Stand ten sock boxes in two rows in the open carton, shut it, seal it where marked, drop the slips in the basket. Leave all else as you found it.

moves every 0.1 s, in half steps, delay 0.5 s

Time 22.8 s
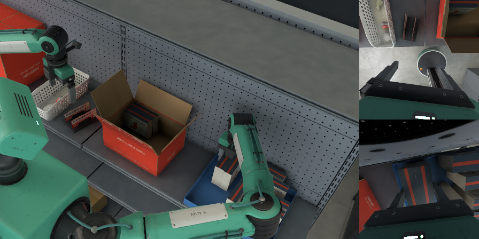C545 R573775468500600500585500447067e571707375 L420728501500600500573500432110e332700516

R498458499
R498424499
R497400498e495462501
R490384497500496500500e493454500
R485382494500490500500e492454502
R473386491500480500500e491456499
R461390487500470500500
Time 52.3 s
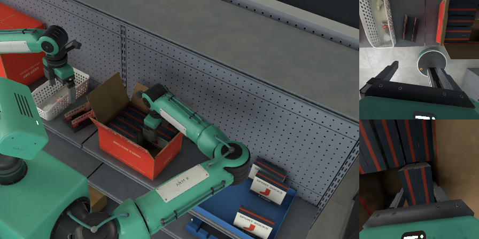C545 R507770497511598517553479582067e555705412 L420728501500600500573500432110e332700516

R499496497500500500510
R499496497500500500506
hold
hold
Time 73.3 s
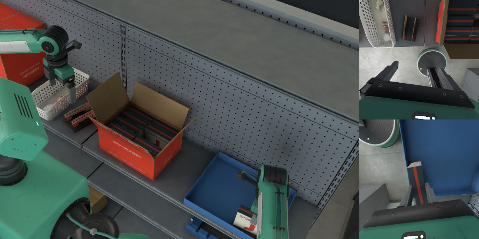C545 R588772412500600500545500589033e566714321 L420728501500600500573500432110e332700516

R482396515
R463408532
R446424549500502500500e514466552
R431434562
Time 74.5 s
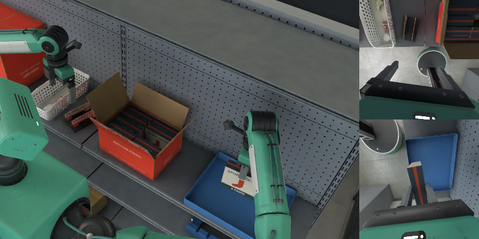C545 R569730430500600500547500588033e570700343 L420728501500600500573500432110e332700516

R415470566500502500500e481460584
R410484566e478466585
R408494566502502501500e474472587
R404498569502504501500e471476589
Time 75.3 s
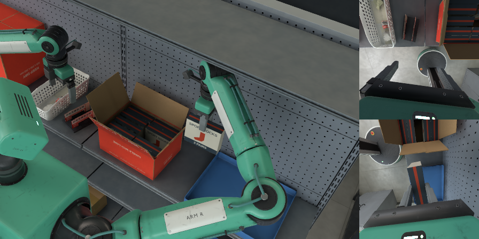C545 R536713459501600500550500587033e565683377 L420728501500600500573500432110e332700516

R427528557502502501500e462500573
R448558549502504501500
R469578537
R484580528
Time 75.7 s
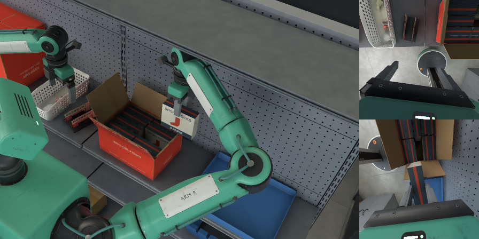C545 R517713474501600500552500586033e557678395 L420728501500600500573500432110e332700516

R490566517
R496540507500502500500
R498520499e499506506
R499504497
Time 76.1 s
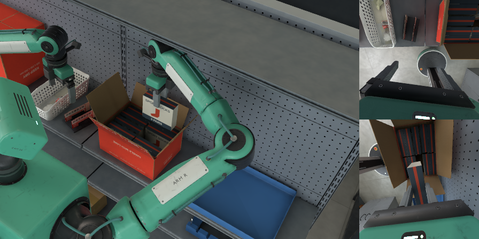C545 R503721486501600500554500584033e552681408 L419728501500600500573500432110e332700516

hold
hold
hold
hold
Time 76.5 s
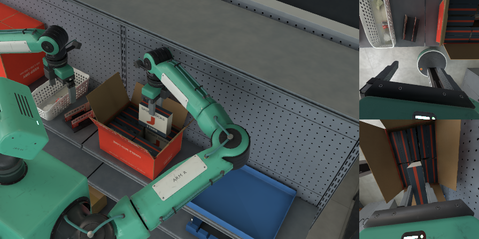C545 R502734490500600500554500584033e552686411 L420728501500600500573500432110e332700516

hold
R501498494
hold
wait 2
R502506497
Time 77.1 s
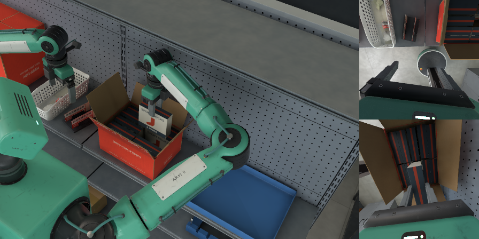C545 R502734490500600500554500584033e551686411 L420728501500600500573500432110e332700516

R503518495
R505534491
R505544491
R504552493
R500556496e505524503
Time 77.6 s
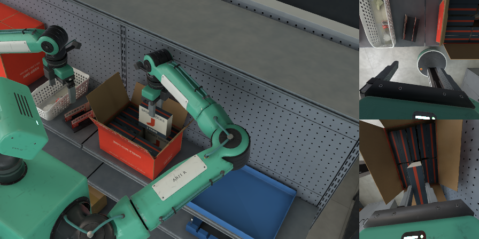C545 R502735489500600500554500584033e552686410 L420728501500600500573500432110e332700516

R499562497
R499568497
R499572497
R502572497
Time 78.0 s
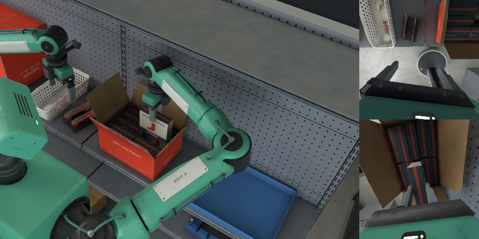C545 R503742488500600500554500584033e554691410 L420728501500600500573500432110e332700516

R502560497
R502542497e499516506
R500520496e497504505
Re498502503
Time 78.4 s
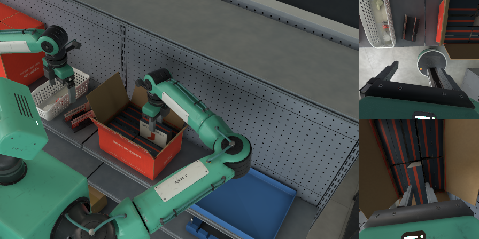C545 R503756488500600500554500584033e555697411 L420728501500600500573500432110e332700516

R499496497
hold
R501498498500500500510 L499498497500500500460
R501498498500500500506 L499498497500500500460
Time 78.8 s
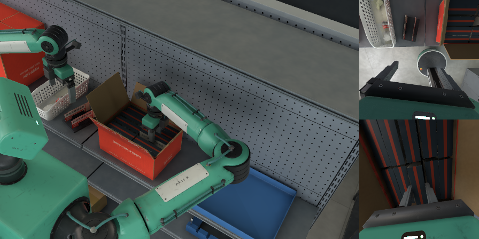C545 R503768488500600500554500584033e555701412 L420728501500600500573500432110e332700516

L499498497500500500460
R499498497 L499498497500500500460
L502498497500500500460
L502498497500500500460
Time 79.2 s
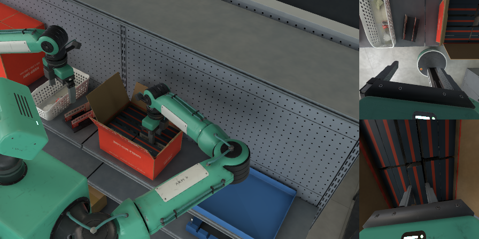C545 R503768488500600500554500584035e555702412 L420728501500600500573500432107e332700516

L499498497500500500460
L499498497500500500460
hold
hold
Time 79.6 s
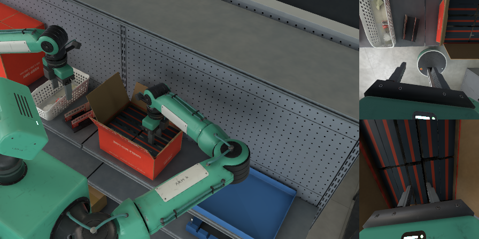C545 R503768488500600500554500584039e555702412 L419728501500600500573500432070e332700516

R501496498
R501486498
R503470502503500499540
R513448517506500497540
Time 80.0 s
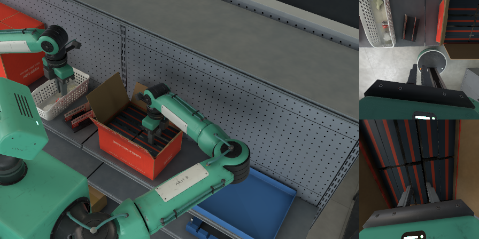C545 R503768488500600500554500584039e555702412 L420728501500600500573500432000e332700516

R524430535510500494531
R533420547512500491500e486462508
R538418555515500490500e483460509
R536426553514500492500e484470511
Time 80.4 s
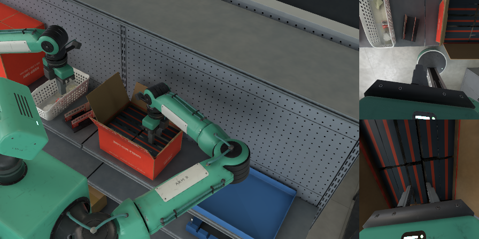C545 R503767488500600500554500584040e555700411 L420728501500600500573500432000e332700516

R534438548511500493500e483476513
R530462543507500495500
R525488536
R516514524503500499500
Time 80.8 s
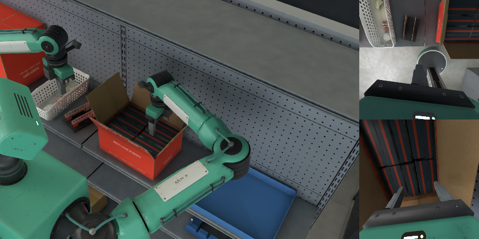C545 R508752496505600507554491584080e553693412 L420728501500600500573500432000e332700516

R510528511 L503498499
R501536498 L511500509502498501500
R494534487 L523502520500496500500
R482522468 L542504543500494500500e533482508
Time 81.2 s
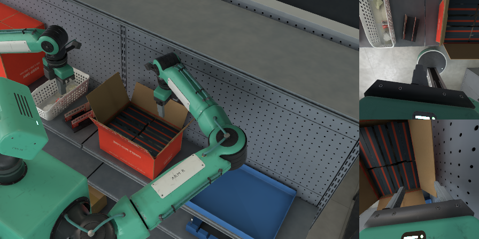C545 R515742507509599514553484583080e550690415 L420728501500600500573500432000e332700516

R470508448497500501500 L559506562500492500500e545478510
R459498432496500502500e513490478 L569508573502488501500e558488516
R456500425493500505500e513492478 L571512576501488498500
R455514427489500507500e512502484 L573516577501488498500
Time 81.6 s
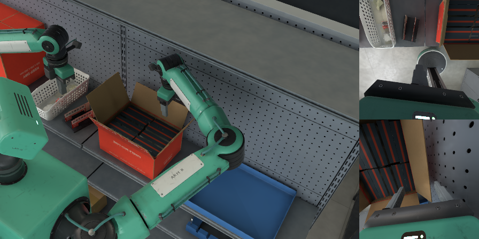C545 R516748509509598515553483583080e551694416 L421728503500600500574500432000e334700517

R456532433486500508500 L571522576501488498500
R465548445488500509500 L569526568502490501500
R476554458489500507500 L564524556502492501500
R484548472491500507500 L562514529501494498500
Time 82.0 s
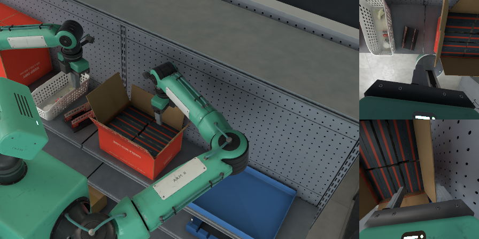C545 R510750498509599513553484583080e554692411 L433730516499600500578500437000e345697519

R490536485494500503500 L559502502501496498500
R493524491496500502500 L553492480
R497516494 L548488470e550488497
R500510496499500502500 L536490475
